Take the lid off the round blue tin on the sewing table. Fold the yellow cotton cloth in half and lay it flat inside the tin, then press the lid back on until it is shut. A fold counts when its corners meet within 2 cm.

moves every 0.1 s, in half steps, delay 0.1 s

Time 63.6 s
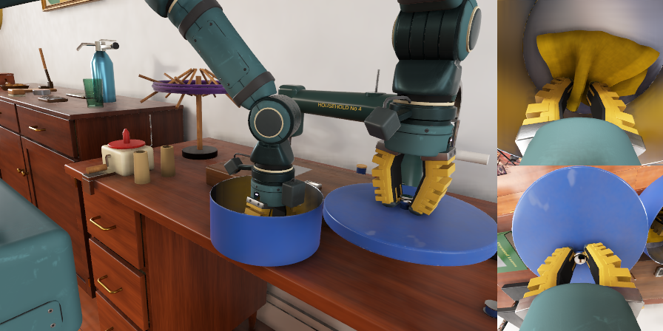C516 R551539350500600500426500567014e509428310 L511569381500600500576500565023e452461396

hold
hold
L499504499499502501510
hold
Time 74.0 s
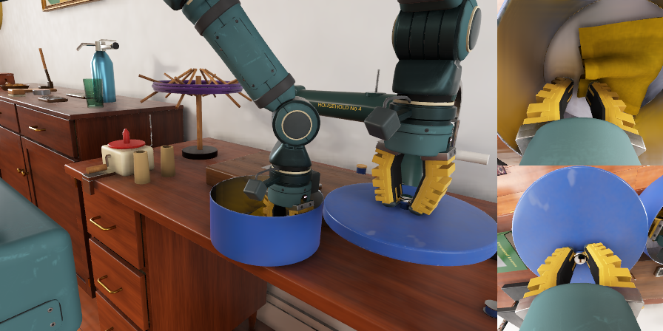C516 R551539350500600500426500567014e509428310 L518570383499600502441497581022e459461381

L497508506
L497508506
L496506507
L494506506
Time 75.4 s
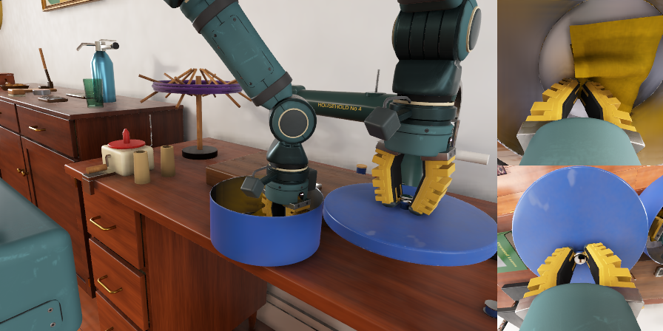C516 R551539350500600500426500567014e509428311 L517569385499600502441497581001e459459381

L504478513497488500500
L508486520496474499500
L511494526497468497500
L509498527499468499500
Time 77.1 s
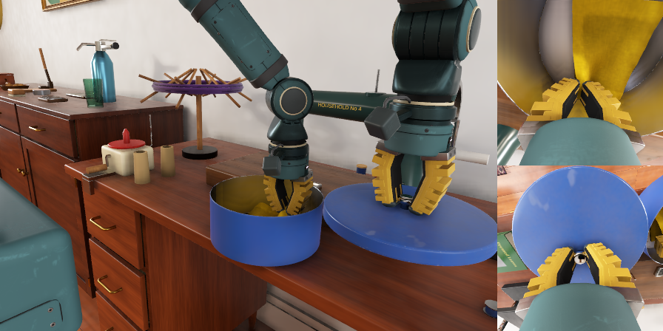C516 R551539350500600500426500567014e509428310 L520562396507600502416505554001e456456386

L503510509503486480500
L503514506503492486500
L503518503
L501518499500500497516
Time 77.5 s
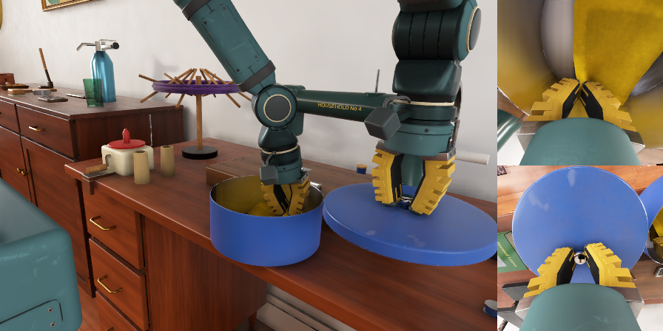C516 R551539350500600500426500567014e509428310 L521564397520598505413515548001e455454385

L500512500
L500506500500500500500
hold
hold
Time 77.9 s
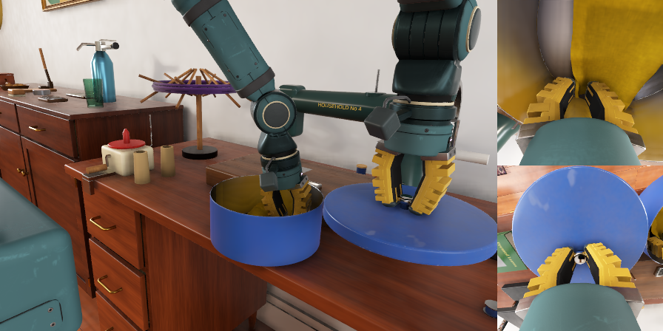C516 R551539350500600500426500567014e509428310 L521567397520598505413515548018e456456385

hold
L499500499500500500497
hold
hold
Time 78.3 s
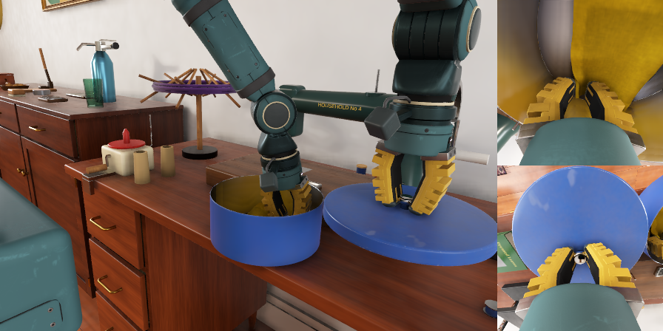C516 R551539350500600500426500567014e509428310 L521567397520598505413515548018e456456385

hold
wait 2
L497488500
L494474500500500500503
L490458496
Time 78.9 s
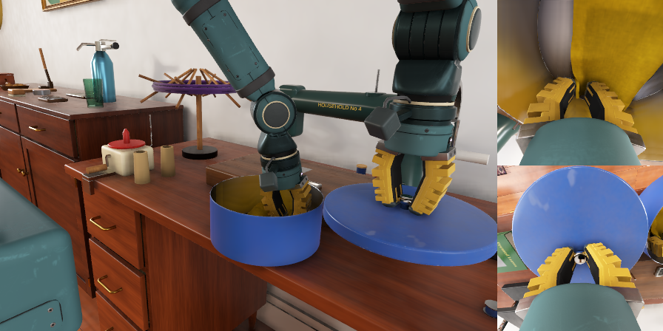C516 R551539350500600500426500567014e509428310 L521566397520598505413515548017e456455384

L485446487499504504524
L478434474498510513500
L472430463497516520540
L472432460495520524500
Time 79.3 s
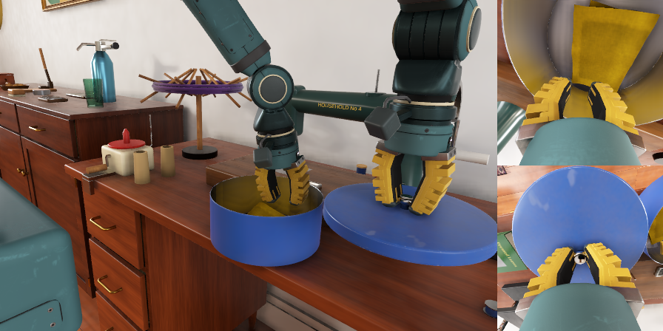C516 R551539350500600500426500567014e509428310 L518555394517599504414512550040e451446383

L474442464497518523506
L481456474497512517500
L488472481498508510500
L494488491499504504500
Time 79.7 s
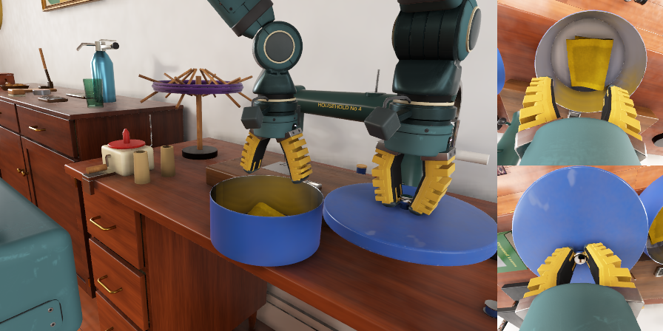C516 R551539350500600500426500567014e509428311 L512542387502600501420501560068e447438381

hold
hold
hold
L503510497500496500490
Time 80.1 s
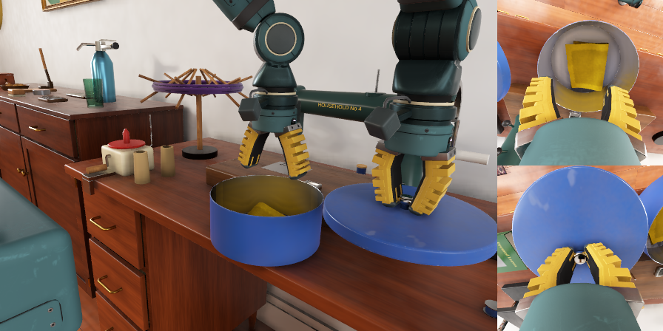C516 R551539350500600500426500567014e509428310 L511540386500600500421500562068e447437381

L509524494500492500466
L516542488499486499500
L520556483497482497460
L520562483497482497460
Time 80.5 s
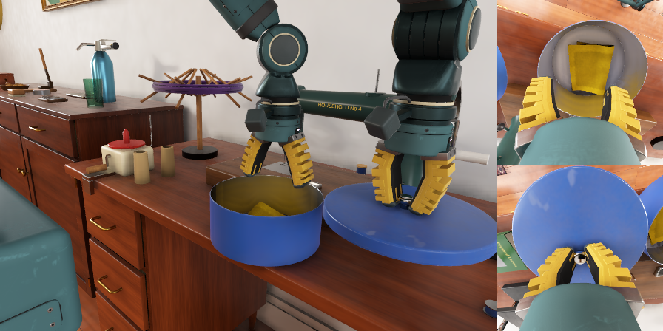C516 R551539350500600500426500567014e509428310 L513546384501600499418501557066e450441380

L516564488500486497470
L511564492501492499500
L507562496
L504552499
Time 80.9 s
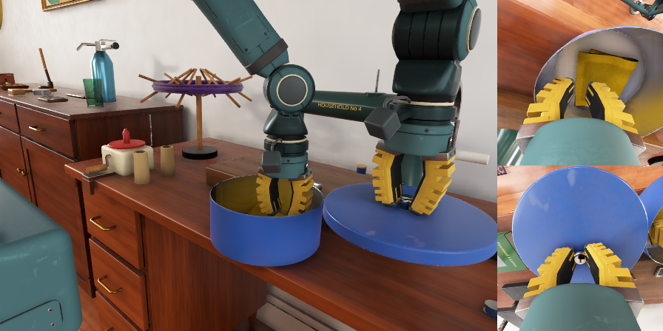C516 R551539350500600500426500567014e509428311 L517559381502600499412502548020e456451378

L500540500
L500526500
L500520500499500499480
L499512501
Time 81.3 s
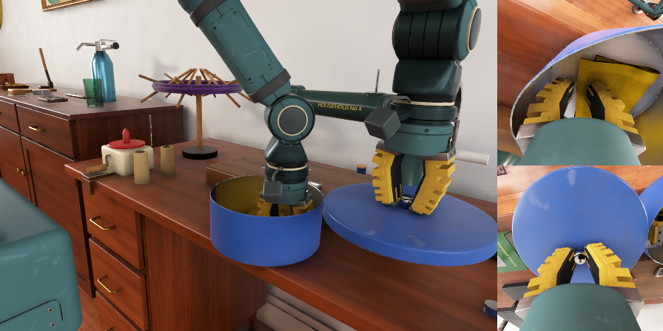C516 R551539350500600500426500567014e509428310 L517568381502600499412502548020e459457377

L494508503500500500500
L494508503
L494508503
L494506503
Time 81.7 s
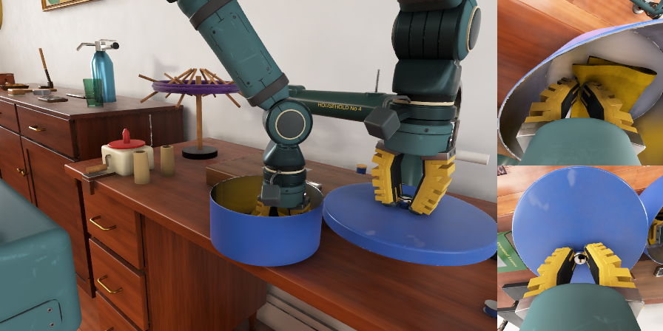C516 R551539350500600500426500567014e509428311 L517570382502600499412502548002e459458378

L491506503
hold
hold
hold
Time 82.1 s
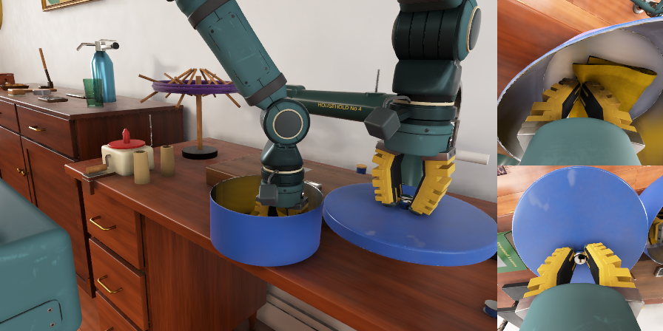C516 R551539350500600500426500567014e509428311 L516570382503600499412503548001e459457378

L497500500
L496492501
L493486501500504500500e491488511
L490480501501508501500
L484480504500512503500
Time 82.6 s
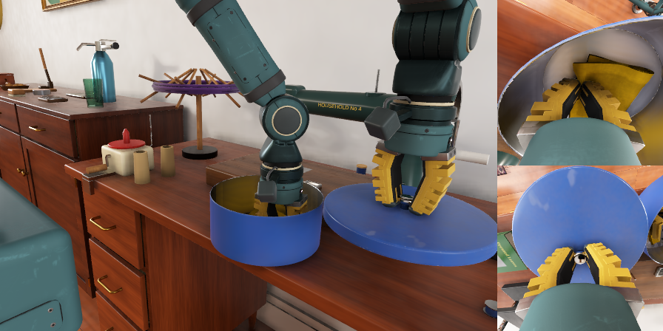C516 R551539350500600500426500567014e509428310 L515568382502600499413503549001e458456379

L483484505500516503500
L484494504501516501500
L490500501501514501500
L497506497
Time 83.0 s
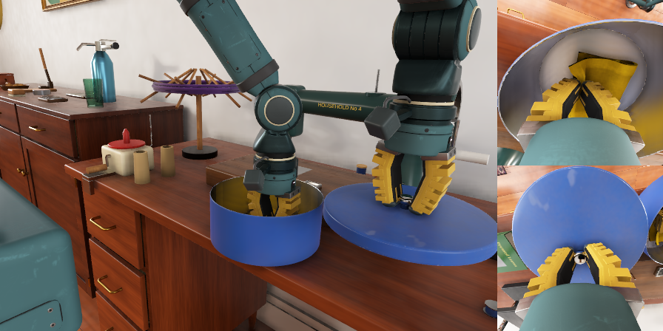C516 R551539350500600500426500567014e509428310 L512565383501600499418501558001e456452381

L504512496
hold
hold
hold
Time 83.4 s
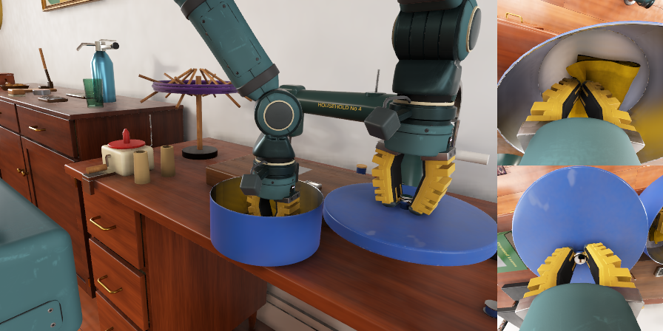C516 R551539350500600500426500567014e509428310 L512566382500600500420500560001e457454381

hold
L496494501500504500500
L491488503500508500500
L487484504500512500500
L489488503500512500500
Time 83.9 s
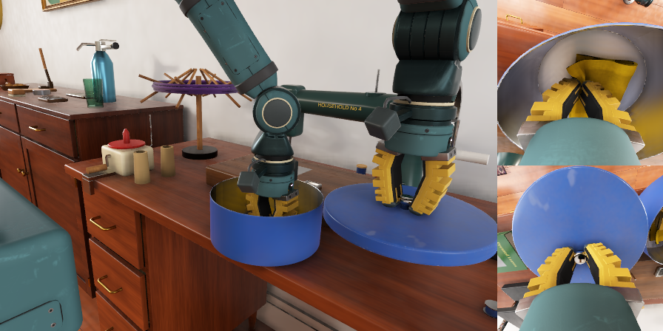C516 R551539350500600500426500567014e509428310 L511565383500600500422500562001e456452381

L493500501
L500510500
L501516499
L501516499500498500500
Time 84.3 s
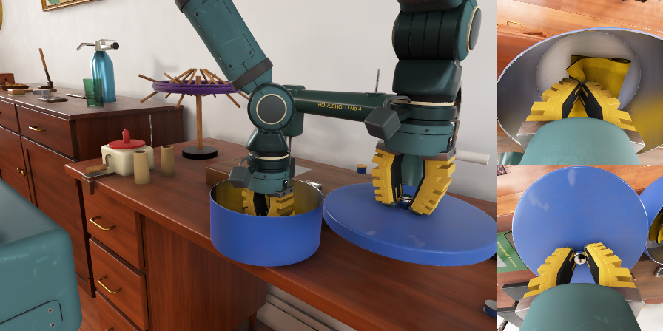C516 R551539350500600500426500567014e509428310 L510565383500600500425500566001e455451382

L501512499
hold
hold
hold
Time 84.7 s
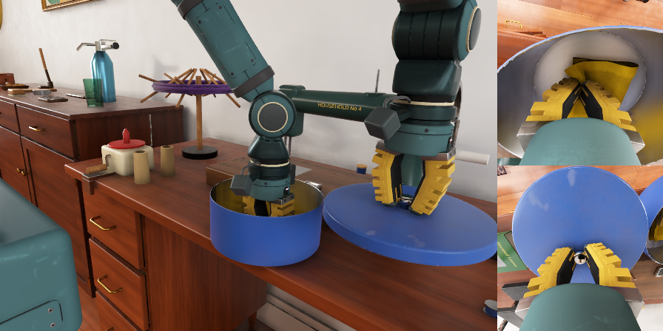C516 R551539350500600500426500567014e509428310 L510567383500600500425500566001e456453382

L499502499500500500518
hold
hold
L500498500500500500519
L500488500
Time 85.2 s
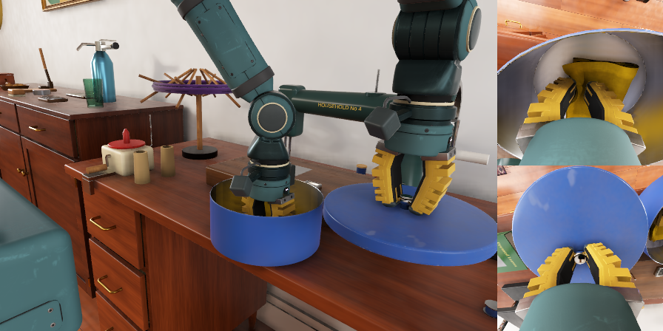C516 R551539350500600500426500567014e509428310 L510567383500600500425500566021e456453382

L500474500
L500460500500498500500
L501450501500496500510
L503442506
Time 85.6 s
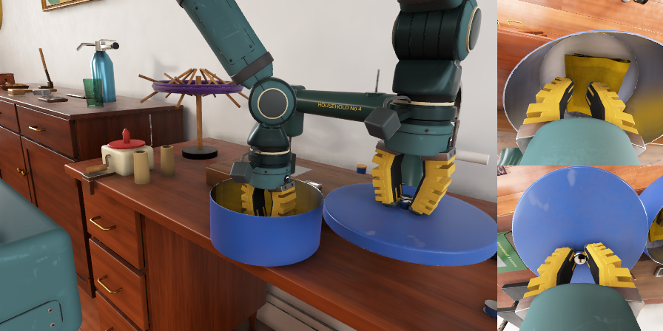C516 R551539350500600500426500567014e509428310 L510561383500600500424500565028e454450381

L503438509501496501512
L503432511
L503434511500496500504
L501448510
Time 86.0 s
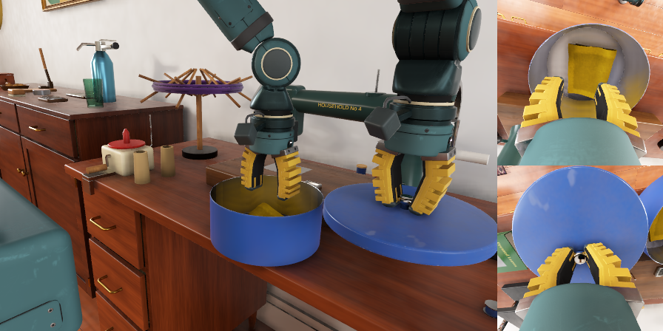C516 R551539350500600500426500567014e509428310 L511547385500600500422500563051e449441381

L501466507500498500500
L501484504
hold
hold
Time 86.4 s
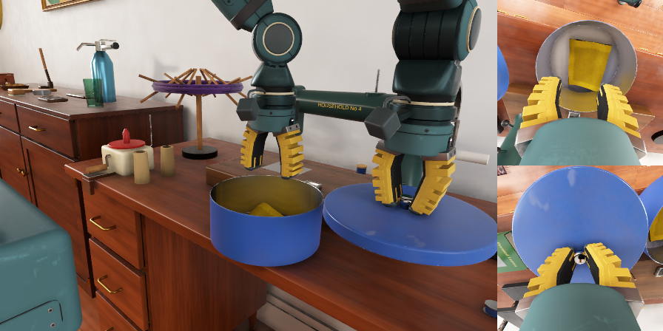C516 R551539350500600500426500567014e509428310 L511540386500600500421500562052e446437382

hold
L503510506500498500495
L507520513500498500489
L511536526499498501500
L515550533500496500485
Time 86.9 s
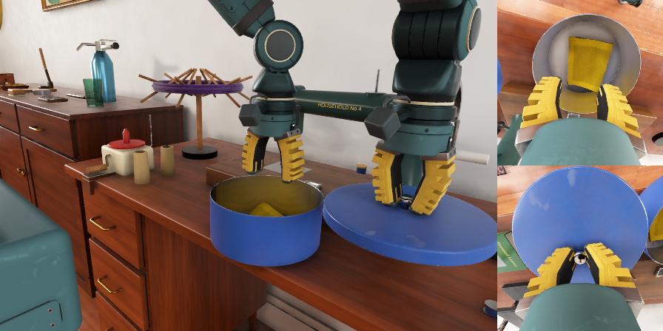C516 R551539350500600500426500567014e509428310 L512543388500600500421500561045e447439382

L512560533500496500500
L511562526500496500500
L507562518
L504560510
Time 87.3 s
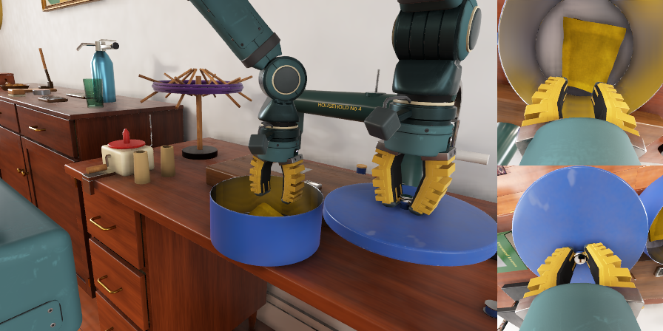C516 R551539350500600500426500567014e509428310 L514556394499600500419500559038e452449386

L501550504
L501540501
L501530501
L500526500
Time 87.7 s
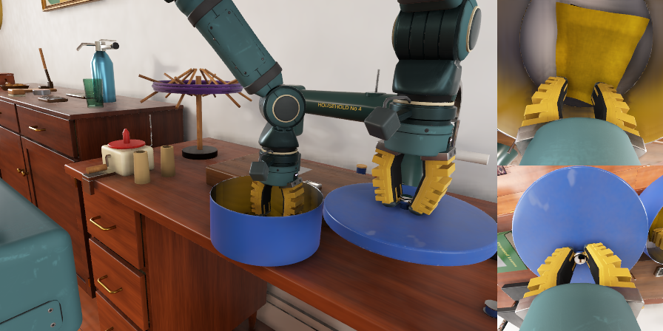C516 R551539350500600500426500567014e509428310 L515566395500600500419500559038e456457387

L501516496
L503508492500500500497
L506504489
L506504489
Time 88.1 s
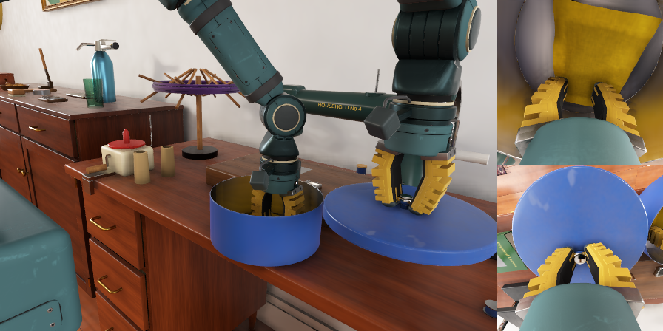C516 R551539350500600500426500567014e509428310 L515569394500600500419500559038e457460386

hold
L501502496
hold
hold
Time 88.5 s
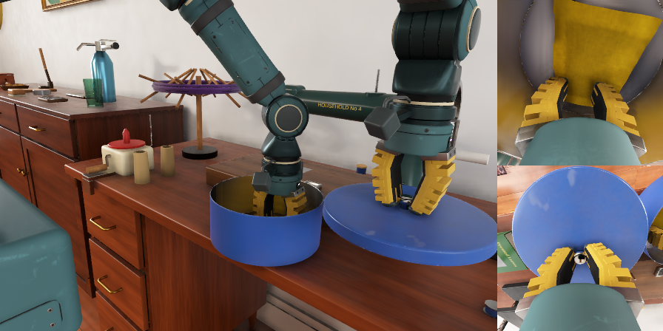C516 R551539350500600500426500567014e509428310 L516569393500600500419500559037e457460386

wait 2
L500494500
L500484500
L500468500
L499454499
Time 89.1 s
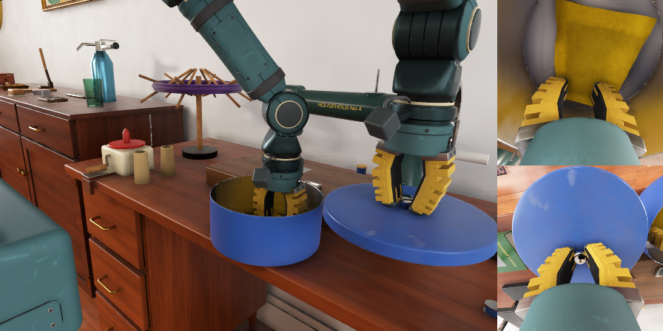C516 R551539350500600500426500567014e509428310 L516567393500600500419500559037e457459386

L497448497
L499448496500502500510
L496442493
L492438491500502500520
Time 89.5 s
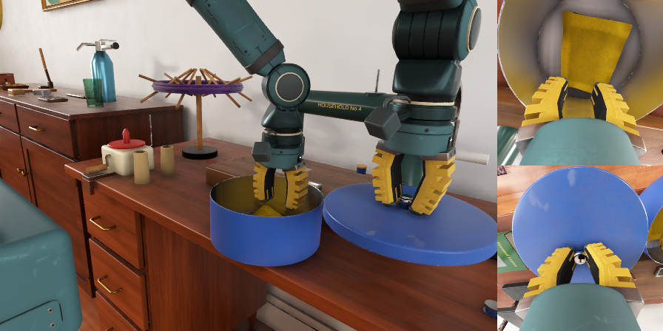C516 R551539350500600500426500567014e509428310 L516556393500600500420500559037e454451385

L490436490500504500500
L489444489
L492458491500502500500
L496474496500502500500
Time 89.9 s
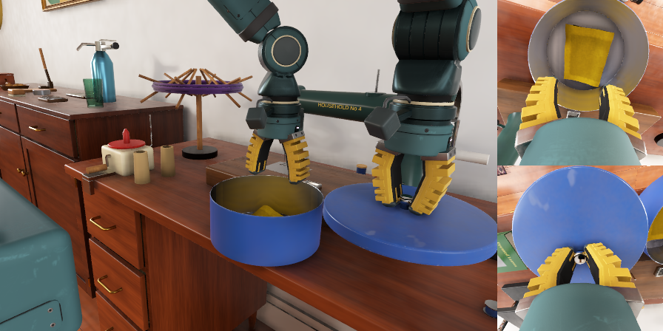C516 R551539350500600500426500567014e509428310 L514543390500600500421500561059e449442383

L499488499
hold
hold
hold
L501502507500488500500
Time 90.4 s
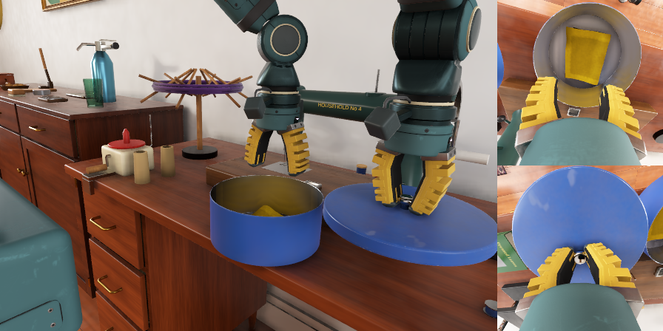C516 R551539350500600500426500567014e509428310 L513540390500600500421500562059e447439383

L504504513500476500500
L507504516500470500500e504508504
L507504516500466500500
L505504517500464500500
